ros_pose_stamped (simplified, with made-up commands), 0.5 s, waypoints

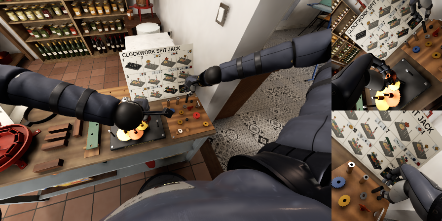R 534 -282 922, 3 1 -100, 99 13 3, 18, tips 15 30 124, 24 64 125, 6 64 125, -10 40 66, -22 39 59. L 404 -13 973, 5 0 -100, -97 22 -5, 6, tips 15 -36 124, 24 -57 125, 6 -57 125, -10 -42 56, -22 -42 51. Base. Camera 119 -21 1405, 55 -16 -82, -28 -96 0
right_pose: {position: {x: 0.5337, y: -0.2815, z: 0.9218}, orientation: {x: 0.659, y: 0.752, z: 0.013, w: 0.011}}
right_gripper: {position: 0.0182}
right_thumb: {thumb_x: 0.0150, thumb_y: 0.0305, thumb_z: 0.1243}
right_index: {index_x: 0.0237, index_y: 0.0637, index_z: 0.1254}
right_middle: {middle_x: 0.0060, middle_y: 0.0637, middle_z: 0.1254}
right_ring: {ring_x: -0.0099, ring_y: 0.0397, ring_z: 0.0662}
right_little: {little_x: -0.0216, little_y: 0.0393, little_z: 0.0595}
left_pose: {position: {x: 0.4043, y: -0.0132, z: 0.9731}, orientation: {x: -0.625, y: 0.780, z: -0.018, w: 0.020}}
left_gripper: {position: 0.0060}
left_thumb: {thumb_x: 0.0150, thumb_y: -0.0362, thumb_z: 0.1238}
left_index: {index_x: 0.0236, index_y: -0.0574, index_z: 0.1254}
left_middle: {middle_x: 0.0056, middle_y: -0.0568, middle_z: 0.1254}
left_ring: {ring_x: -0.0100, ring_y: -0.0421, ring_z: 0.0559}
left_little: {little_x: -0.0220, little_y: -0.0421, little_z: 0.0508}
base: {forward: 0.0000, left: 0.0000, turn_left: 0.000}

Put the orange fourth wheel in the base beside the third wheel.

right_pose: {position: {x: 0.5339, y: -0.2812, z: 0.9220}, orientation: {x: 0.659, y: 0.752, z: 0.013, w: 0.011}}
right_gripper: {position: 0.0181}
right_thumb: {thumb_x: 0.0151, thumb_y: 0.0304, thumb_z: 0.1244}
right_index: {index_x: 0.0229, index_y: 0.0634, index_z: 0.1255}
right_middle: {middle_x: 0.0059, middle_y: 0.0637, middle_z: 0.1254}
right_ring: {ring_x: -0.0099, ring_y: 0.0396, ring_z: 0.0662}
right_little: {little_x: -0.0214, little_y: 0.0393, little_z: 0.0594}
left_pose: {position: {x: 0.4042, y: -0.0142, z: 0.9649}, orientation: {x: -0.624, y: 0.780, z: -0.022, w: 0.031}}
left_gripper: {position: 0.0000}
left_thumb: {thumb_x: 0.0148, thumb_y: -0.0501, thumb_z: 0.1189}
left_index: {index_x: 0.0225, index_y: -0.0510, index_z: 0.1225}
left_middle: {middle_x: 0.0058, middle_y: -0.0492, middle_z: 0.1215}
left_ring: {ring_x: -0.0101, ring_y: -0.0423, ring_z: 0.0558}
left_little: {little_x: -0.0216, little_y: -0.0421, little_z: 0.0506}
